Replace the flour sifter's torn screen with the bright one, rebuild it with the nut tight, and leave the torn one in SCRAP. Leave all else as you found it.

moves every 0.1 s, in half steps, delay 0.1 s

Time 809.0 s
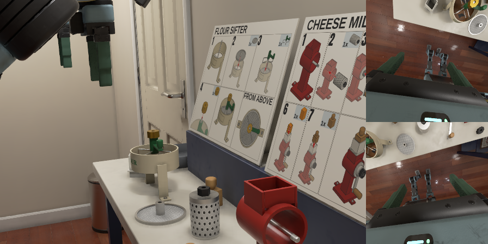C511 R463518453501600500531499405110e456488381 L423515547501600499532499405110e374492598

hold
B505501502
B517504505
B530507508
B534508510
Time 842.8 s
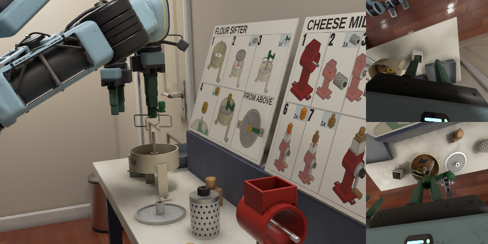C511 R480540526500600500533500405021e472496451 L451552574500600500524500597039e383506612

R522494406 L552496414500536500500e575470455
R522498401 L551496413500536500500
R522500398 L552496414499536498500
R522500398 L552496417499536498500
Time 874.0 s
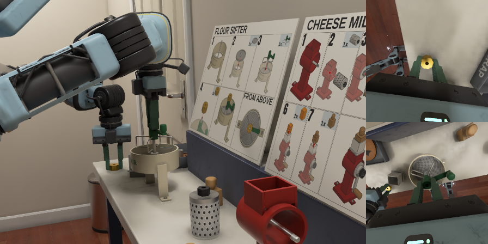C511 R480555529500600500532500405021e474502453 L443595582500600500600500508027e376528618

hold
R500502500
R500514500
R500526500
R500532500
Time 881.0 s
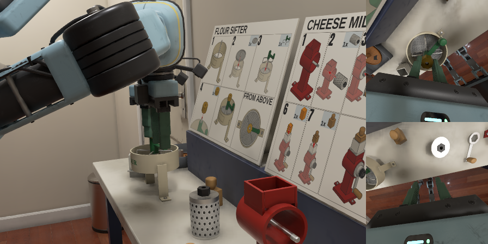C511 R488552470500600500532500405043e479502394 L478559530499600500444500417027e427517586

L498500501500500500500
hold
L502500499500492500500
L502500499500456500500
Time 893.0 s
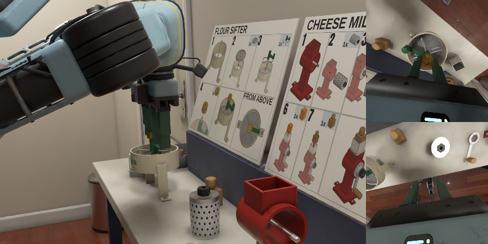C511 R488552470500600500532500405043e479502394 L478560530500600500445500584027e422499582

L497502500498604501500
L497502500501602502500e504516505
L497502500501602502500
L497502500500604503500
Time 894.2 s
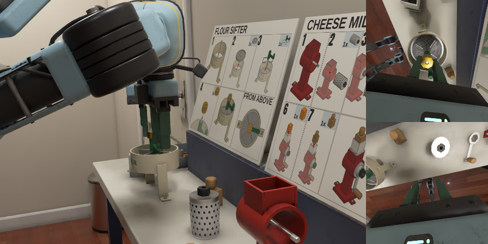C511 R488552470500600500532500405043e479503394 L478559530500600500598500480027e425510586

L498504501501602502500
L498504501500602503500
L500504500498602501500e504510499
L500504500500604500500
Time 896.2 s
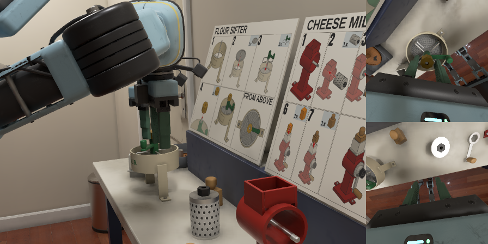C511 R488552470500600500532500405043e479502394 L478560530500600500450500414039e427518586

L500500500500398500500
L500498500502398499500
L501498502502396499500
L500500500500398500500
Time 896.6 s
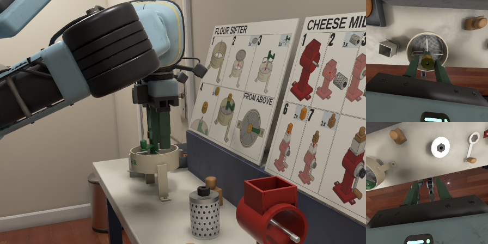C511 R488552470500600500532500405043e479503394 L478560530500600500525500403039e426515586

L500502500500398500500e496482498
L500500500500398500500
L500498500502396499500
L500500500502398499500
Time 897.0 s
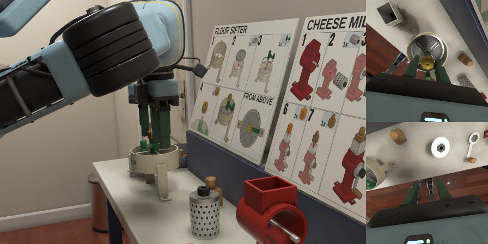C511 R488552470500600500532500405043e479502394 L478560530500600500586500449039e426512586

L500500500499398498500
L500500500499398498500e496484498
L500500500502396499500
L500500500502396499500
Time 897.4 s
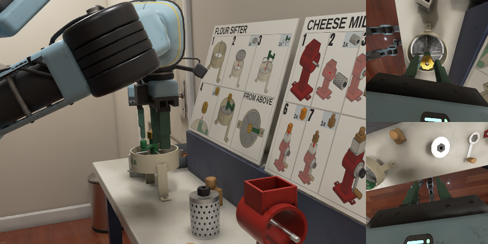C511 R488552470500600500533500405043e479502394 L478560530500600500597500524039e425509585

L500500500500398500500e495482497
L500500500500398500500
L500500500502398499500
L500500500502400499500
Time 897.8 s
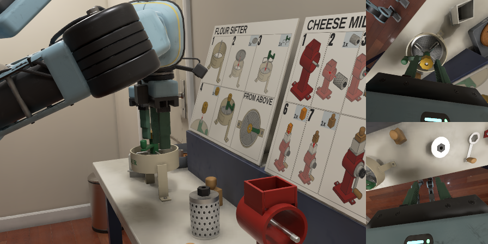C511 R488552470500600500533500405043e479503394 L478560530500600500551500586039e424505584

L500500500500398500500e493478495
L500500500499398498500
L500498500502398499500
L500500500500398500500
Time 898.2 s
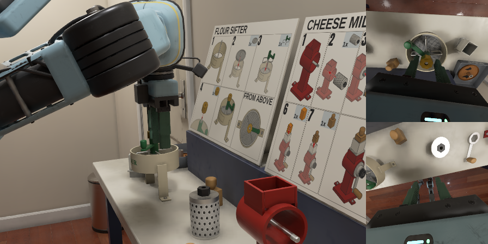C511 R488552470500600500532500405043e479502394 L478560530500600500475500597039e423501583

L500500500500404500500e495478491
L500500500500442500500
L500498500502480499500
hold
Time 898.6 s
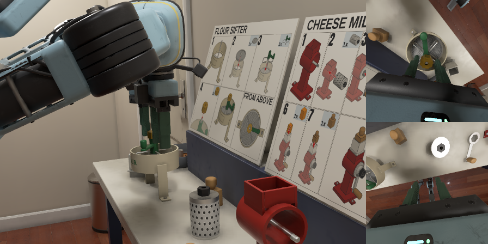C511 R488552470500600500532500405043e479502394 L478560530500600500422500563039e422497582

L500500500500502500461
hold
hold
hold
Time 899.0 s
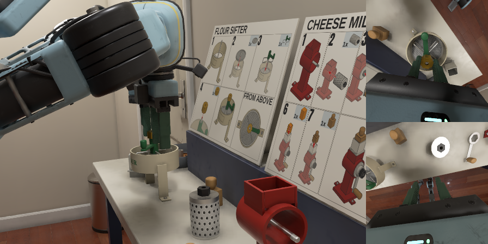C511 R488552470500600500533500405043e479502394 L478560530500600500422500562027e422497582

L500500500500506500500
L500500500500542500500
L500500500498580501500
L500500500498598501500
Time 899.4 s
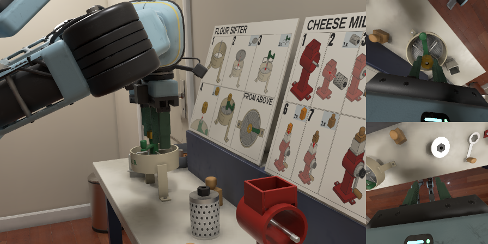C511 R488552470500600500532500405043e479502394 L478560530500600500431500572027e422498582

L499502498500600500500
L497502500500600500500e504514505
L497502500501600502500
L498502501501602502500
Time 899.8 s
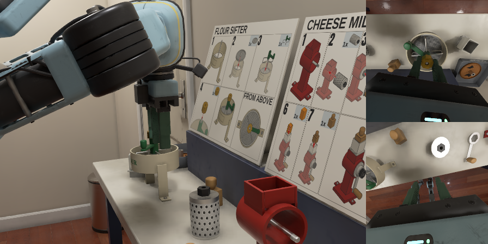C511 R488552470500600500532500405043e479502394 L478560530500600500499500600027e423502584

L499502498500602503500
L498502501498600501500
L497502500498600501500
L497502500500600503500e503514503
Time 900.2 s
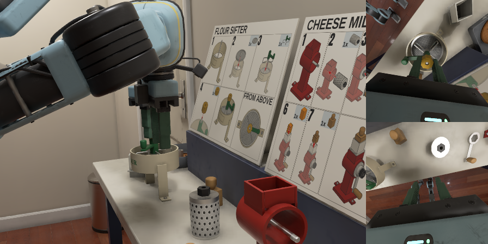C511 R488552470500600500532500405043e479502394 L478560530500600500569500572027e424507585

L498502501501600502500
L498502501500602500500
L498502501500600503500e503514503
L498502501500600503500
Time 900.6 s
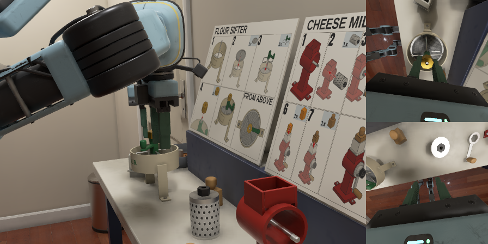C511 R488552470500600500532500405043e479502394 L478560530501600500600499504027e425510586

L500502500501600502500
L498504501500600500500
L498504501500602500500e500508503
L500504500500602503500
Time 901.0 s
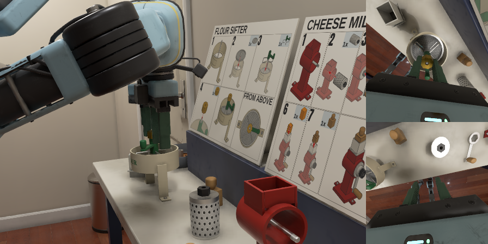C511 R488552470500600500533500405043e479502394 L478560530501600500575499434027e426514586

L500504500501600502500
L500504500500600500500
L498504501501594502500
L498504501501558502500
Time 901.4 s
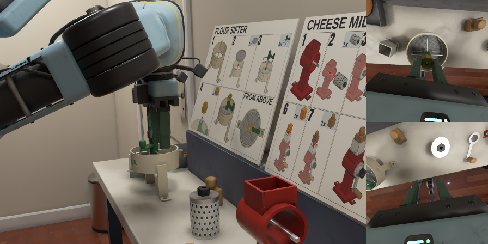C511 R488552470500600500533500405043e479502394 L478560530500600499507499400027e426516586

hold
L500504500500502500500
hold
L500504500500502500500
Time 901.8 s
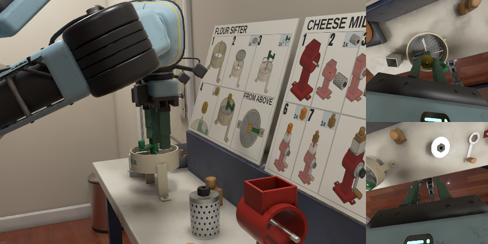C511 R488552470500600500532500405043e479502394 L478560530500600500481500402027e427517586

L500504500500522500500
L500504500500538500500
L500504500500528500500
hold
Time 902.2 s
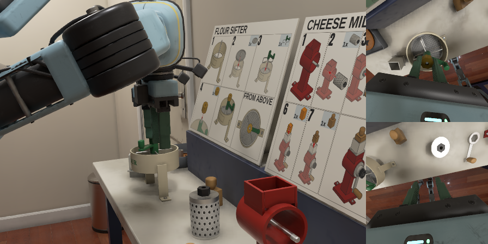C511 R488552470500600500532500405043e479502394 L478560530500600500466500406027e427518586

hold
L500504500501522502500e500498500
L500504500501540502500
L500504500500528500500
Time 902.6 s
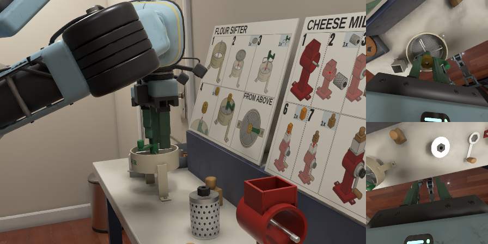C511 R488552470500600500532500405043e479502394 L478560530500600500455500411027e427518586

hold
hold
L498504501501500502512
hold
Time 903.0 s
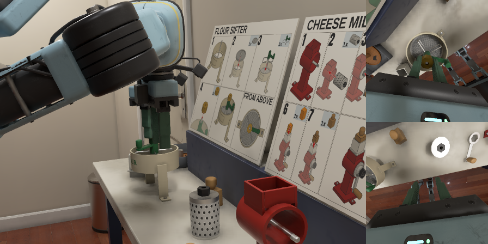C511 R488552470500600500533500405043e479502394 L478560530500600500444500417027e427518586

hold
hold
L500500500499492498500
L500500500499456498500
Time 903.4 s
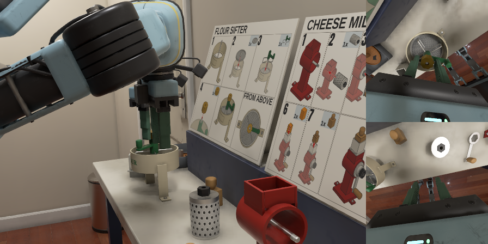C511 R488552470500600500533500405043e479502394 L478560530500600500444500417039e427518586

L500500500502416499500
L502498499502400499500e499484496
L502498499500406500500
L500500500500442500500
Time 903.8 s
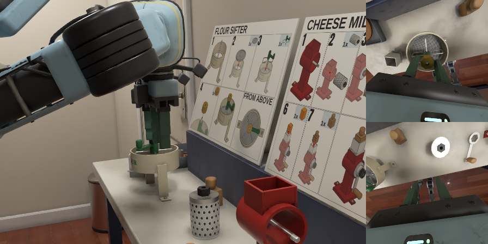C511 R488552470500600500533500405043e479502394 L478561530500600500484500401039e427516586

L500500500500480500500
hold
L500500500500500500461
hold
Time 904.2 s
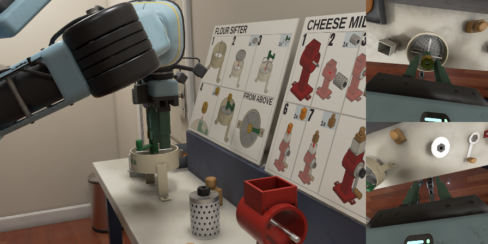C511 R488552470500600500532500405043e479503394 L478560530500600500520500402039e427516586

hold
hold
L500500500500504500500
L500500500500522500500
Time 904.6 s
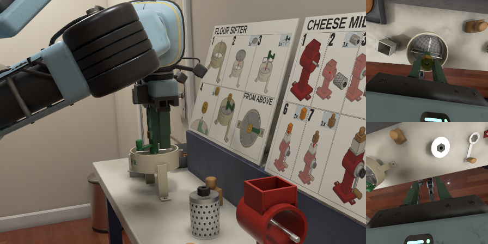C511 R488552470500600500532500405043e479503394 L478560530500600500520500402027e427516586

L500500500500538500500
L500500500500530500500
hold
hold
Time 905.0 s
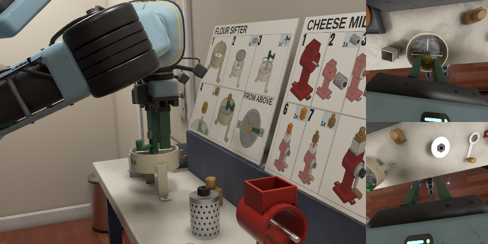C511 R488552470500600500533500405043e479503394 L478560530500600500500500400027e427517586

L500500500500522500500
L500500500498540501500
L500500500498530501500e497498503
L500500500500510500500
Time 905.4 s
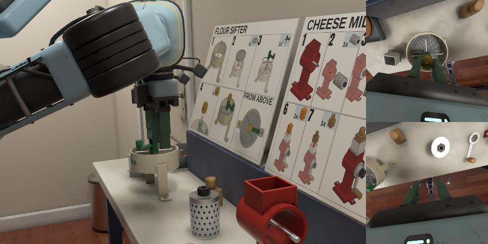C511 R488552470500600500533500405043e479503394 L478560530500600500484500401027e427517586

hold
hold
L500500500500522500500
L500500500500540500500
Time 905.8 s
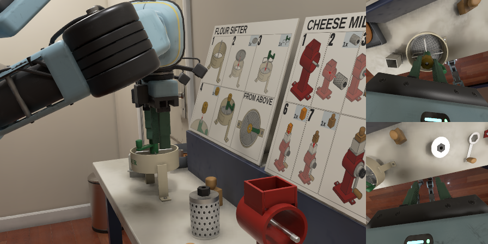C511 R488552470500600500533500405043e479502394 L478560530500600500480500402027e427517586

L500500500500530500500
hold
hold
L500500500500522500500
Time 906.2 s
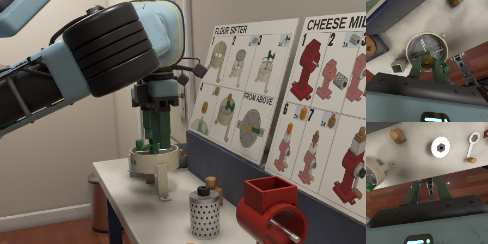C511 R488552470500600500533500405043e479502394 L478560530500600500461500408027e427517586

L500500500500540500500
L500500500500528500500
L500500500500510500500
hold
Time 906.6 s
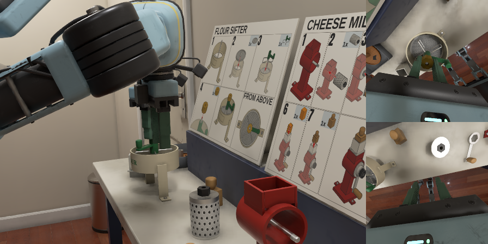C511 R488552470500600500532500405043e479502394 L478560530500600500444500417027e427518586

hold
L500500500500500500512
hold
hold
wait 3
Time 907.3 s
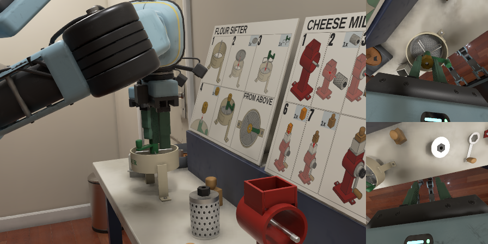C511 R488552470500600500532500405043e479502394 L478560530500600500443500418028e427518586

hold
hold
L500500500500476500500
L500500500500434500500
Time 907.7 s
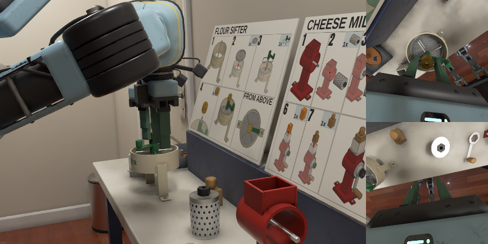C511 R488552470500600500533500405043e479502394 L478560530500600500445500416039e427518586

L500500500500406500500e496488501
L500500500500398500500
L500498500500422500500
L500500500500462500500
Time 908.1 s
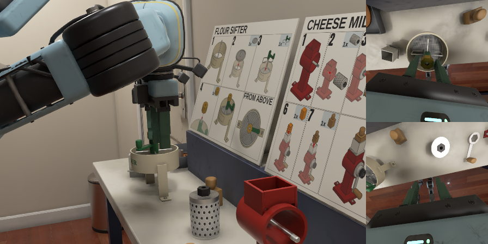C511 R488552470500600500532500405043e479502394 L478560530500600500509500400039e427516586

L500500500
hold
L500500500500502500461
hold
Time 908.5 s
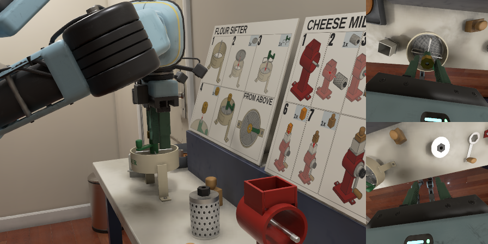C511 R488552470500600500533500405043e479502394 L478560530500600500518500402038e427516586

L500500500500500500500
hold
L500500500500512500500
L500500500500534500500
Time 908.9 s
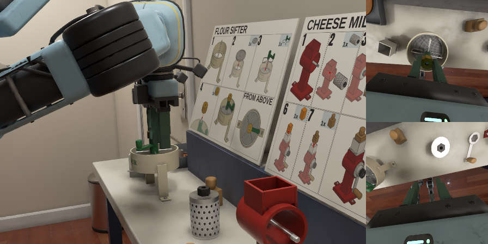C511 R488552470500600500533500405043e479502394 L478560530500600500517500401027e427516586

L500500500500536500500
L500500500500518500500
hold
hold
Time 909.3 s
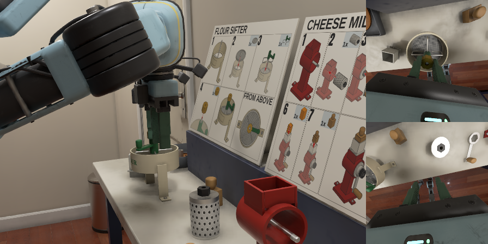C511 R488552470500600500532500405043e479502394 L478560530500600500498500400027e427517586

L500500500500522500500
L500500500500540500500e498500501
L500500500500530500500
hold
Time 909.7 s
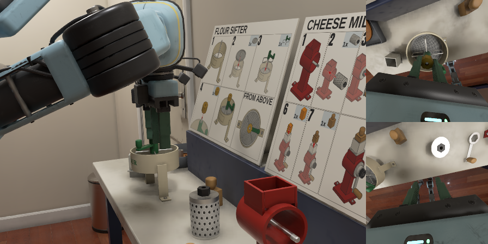C511 R488552470500600500532500405043e479502394 L478560530500600500480500402027e427517586

hold
L500500500500522500500
L500500500500540500500
L500500500500530500500
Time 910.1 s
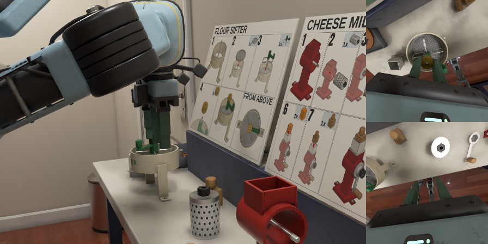C511 R488552470500600500532500405043e479502394 L478560530500600500467500405027e427517586

hold
hold
L500500500500522500500
L500500500500540500500
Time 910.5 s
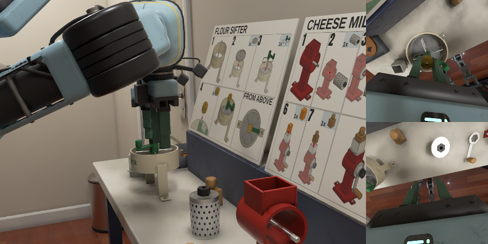C511 R488552470500600500532500405043e479502394 L478560530500600500457500410027e427518586

L500500500500528500500
hold
hold
L500500500501500502512
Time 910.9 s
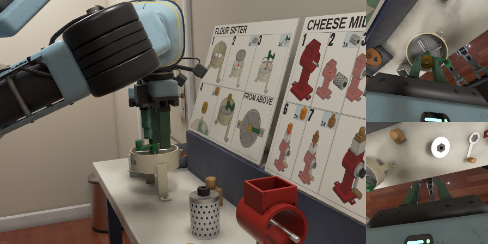C511 R488552470500600500533500405043e479502394 L478560530501600500442500418027e427518586

hold
hold
hold
L500500500499492498500
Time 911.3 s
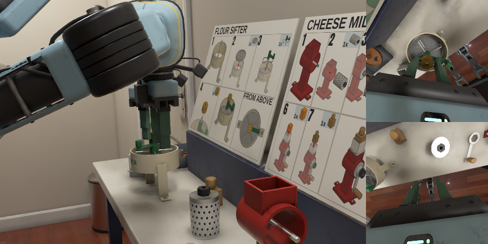C511 R488552470500600500532500405043e479502394 L478560530500600500442500418039e427518586

L500500500499456498500
Re500500500 L500500500500418500500e497486500
L500500500500402500500
L500500500500406500500
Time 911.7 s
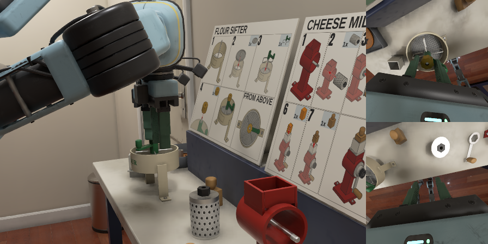C511 R488552470500600500533500405043e479502394 L478560530500600500481500402039e427517586

L498500501500442500500
L500500500500480500500
L500500500500496500500
L500500500500500500461
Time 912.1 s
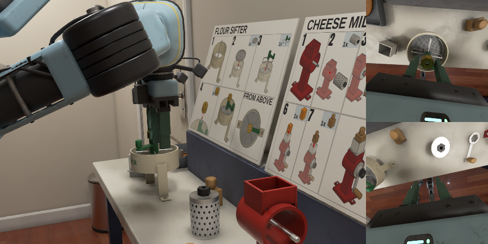C511 R488552470500600500533500405043e479502394 L478560530500600500517500401039e427516586

hold
hold
hold
L500500500500504500500
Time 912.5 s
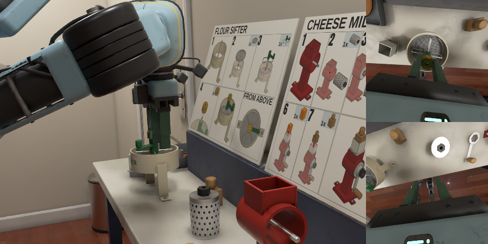C511 R488552470500600500532500405043e479502394 L478560530500600500517500401027e427516586

L500500500500522500500
L500500500500538500500
L500500500500528500500
hold
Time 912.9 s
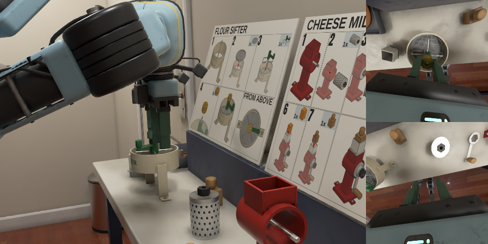C511 R488552470500600500532500405043e479502394 L478560530500600500499500400027e427517586

hold
L500500500500522500500
L500500500500542500500
L500500500500530500500
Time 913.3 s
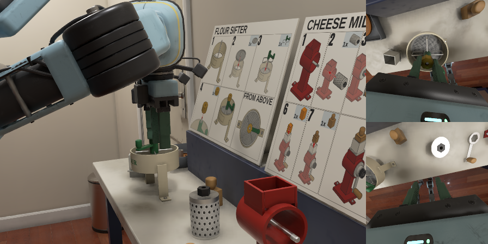C511 R488552470500600500532500405043e479502394 L478560530500600500486500401027e427517586

L500500500500510500500
hold
hold
L500500500500522500500e499492498
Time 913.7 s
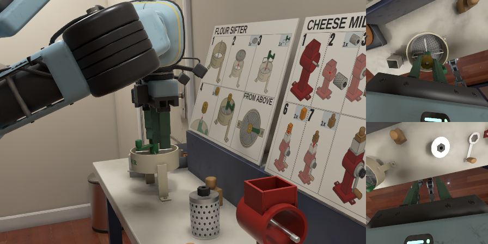C511 R488552470500600500532500405043e479502394 L478560530500600500477500403027e427518586

L500500500500540500500
L500500500500528500500
L500500500500510500500
hold
